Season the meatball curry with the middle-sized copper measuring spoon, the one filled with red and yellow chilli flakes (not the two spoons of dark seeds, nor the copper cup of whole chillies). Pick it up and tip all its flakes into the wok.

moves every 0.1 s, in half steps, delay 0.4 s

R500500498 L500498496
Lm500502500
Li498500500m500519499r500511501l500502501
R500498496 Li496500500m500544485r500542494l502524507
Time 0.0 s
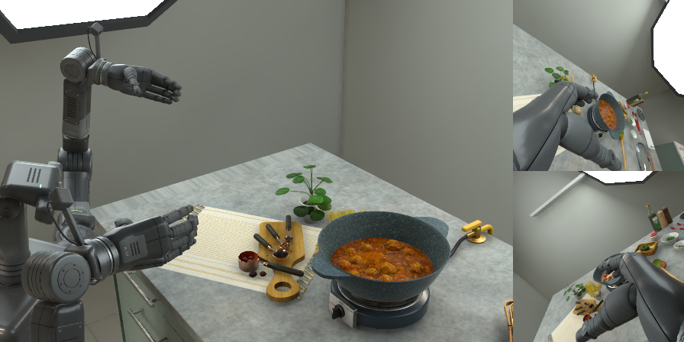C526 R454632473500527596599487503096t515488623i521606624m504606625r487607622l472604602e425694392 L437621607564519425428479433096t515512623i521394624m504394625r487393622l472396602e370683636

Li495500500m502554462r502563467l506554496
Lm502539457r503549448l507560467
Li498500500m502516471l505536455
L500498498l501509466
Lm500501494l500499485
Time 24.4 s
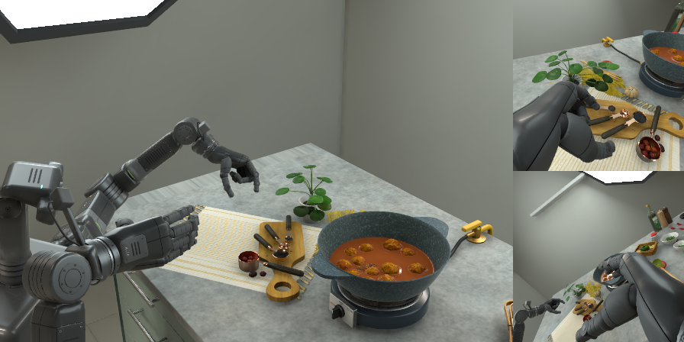C526 R455632473500527596599487503096t515488623i521606624m504606625r487607622l472604602e426694392 L485699625524578442407500462037t515489624i515417625m507457574r490460566l479461559e387708640

hold
L498496498
hold
hold
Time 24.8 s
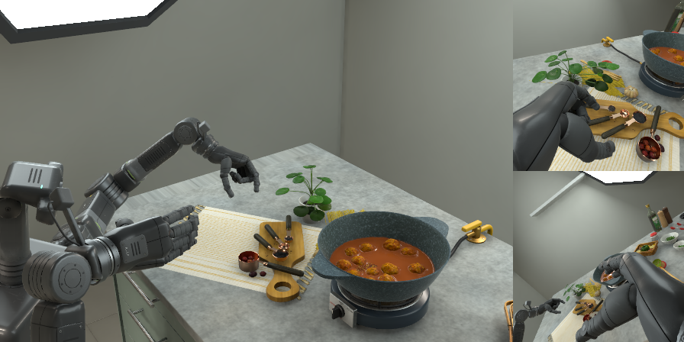C526 R455632473500527596599487503096t515488623i521606624m504606625r487607622l472604602e425694392 L485699625524578442407500462037t515489624i515417625m507457574r490460566l479461559e387708640

hold
hold
hold
hold
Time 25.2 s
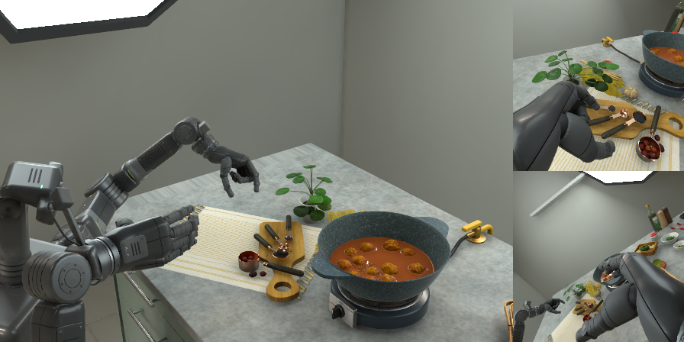C526 R455632473500527596599487503096t515488623i521606624m504606625r487607622l472604602e425694392 L485699625524578442407500462037t515489624i515417625m507457574r490460566l479461559e387708640

hold
hold
hold
hold
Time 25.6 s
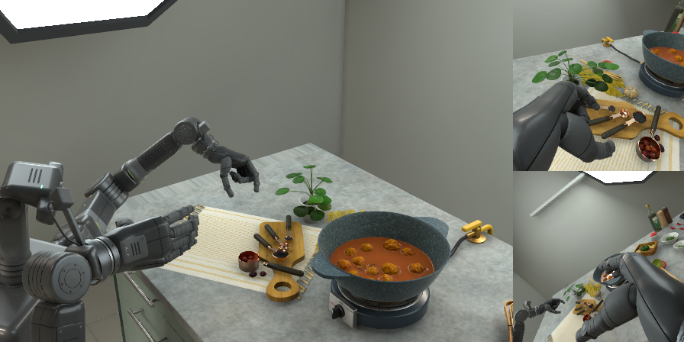C526 R455632473500527596599487503096t515488623i521606624m504606625r487607622l472604602e425694392 L485699625524578442407500462037t515489624i515417625m507457574r490460566l479461559e387708640

done
